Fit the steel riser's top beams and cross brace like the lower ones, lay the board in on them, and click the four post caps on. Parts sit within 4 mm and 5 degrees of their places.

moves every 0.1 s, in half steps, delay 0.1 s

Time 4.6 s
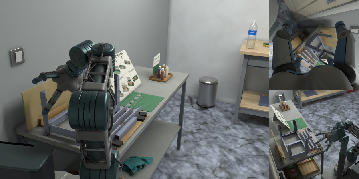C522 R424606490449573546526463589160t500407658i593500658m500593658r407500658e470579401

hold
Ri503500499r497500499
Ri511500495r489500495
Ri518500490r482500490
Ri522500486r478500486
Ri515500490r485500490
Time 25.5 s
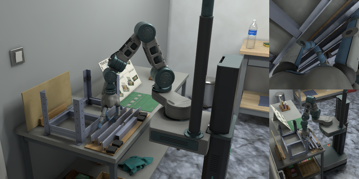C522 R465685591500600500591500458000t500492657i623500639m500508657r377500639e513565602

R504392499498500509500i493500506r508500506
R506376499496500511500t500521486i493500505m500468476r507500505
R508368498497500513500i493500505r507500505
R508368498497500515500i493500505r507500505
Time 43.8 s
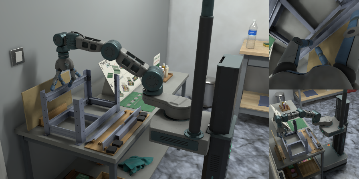C522 R400646620502600498409503541016t500482657i622500639m500518657r375500637e467591604

R507460494503500504500t500504500m500496500
R525432485507500515500r501500501
R551416469509500525500t500505500m500496500e612408500
R582430451509500525500t500502499i499500500m500497499e645410501
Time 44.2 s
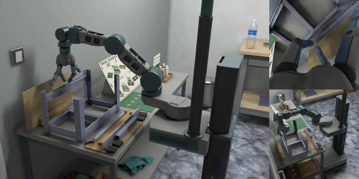C522 R404634616493600503409492540009t500486657i624500638m500514657r376500638e479577602

R599454435506502521500t500508496i497500502m500488494r502500502e653422497
R603470426504500518500t500501499i499500500m500498499r501500500
R608482427501498514500t500506497i498500502m500490495r502500502
R613496434496500511500t500510494i497500503m500484490r506500505
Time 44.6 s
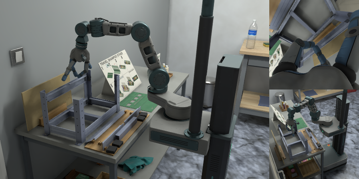C522 R428626600477597507412476540000t500491655i622500639m500507654r378500640e511563602

R616510440491500506500t500513492i495500504m500481487r507500505
R618522447488498500500t500508496i493500505m500488493r507500505
R613538454485496497500t500501500i493500505m500498499r507500505
R604558460486496493500t500496502i493500505m500505502r507500505
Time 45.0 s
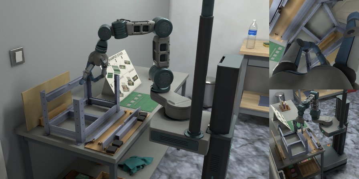C522 R449631591474596500412476541000t500492655i616500644m500506654r385500645e536560607

R590580469489498488500r507500505
R566602483494498481500t500495502i510500493m500505502r489500491
R542616494500498478500t500502499i509500494m500496498r489500492
R519624504503500475500t500510495i502500499m500485492r496500497
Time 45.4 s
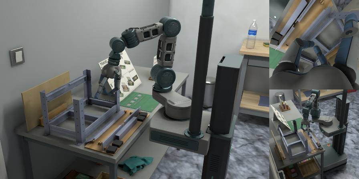C522 R464651586484599496410487541004t500488656i620500642m500510655r382500643e538560609

R506624509505500476500t500517490i494500505m500476484r505500504
R500620512504500481500t500513492m500481487r507500505
R500602510503500487500t500506496i493500505m500490494r507500505
R501570506503500493500t500499500i493500505m500500499r507500505
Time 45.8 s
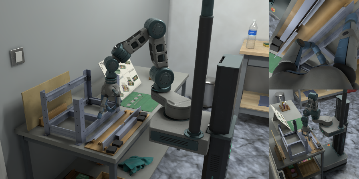C522 R465676588499600499409499541000t500492654i614500647m500505653r387500647e518562603

R500540500t500495502i493500505m500506502r507500505e470514494
R500518500500500500500i496500502r507500504
Rt500499500i502500498m500502500r503500502
R498500500t500509495i505500497m500488493r499500499
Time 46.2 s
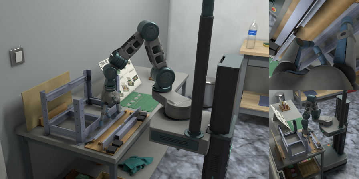C522 R465681589500600500409500541004t500488656i608500651m500510655r395500652e514564602

Rt500517490i499500500m500476484r499500500
Rt500517489i495500503m500474482r503500502
Rt500511493i493500505m500482488r508500504
Rt500505497i493500504m500491494r508500504
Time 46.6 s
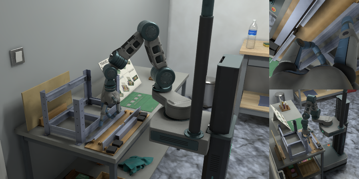C522 R465681589500600500409500541000t500492654i606500652m500505652r398500654e514564602

Rt500499500i492500504m500500499r508500504
Rt500497501i495500503m500503501
Rt500495501i506500497m500506502r494500497
Rt500493503i518500488m500510504r482500489
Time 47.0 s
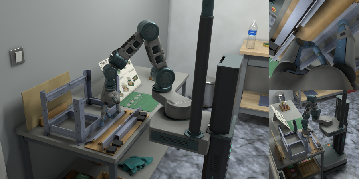C522 R465681589500600500409500541001t500488655i602500655m500508653r402500656e514564602

Rt500493503i517500488m500511504r480500488
Rr486500490
Rt500498501i506500495m500504502r487500490
Ri506500495m500501501
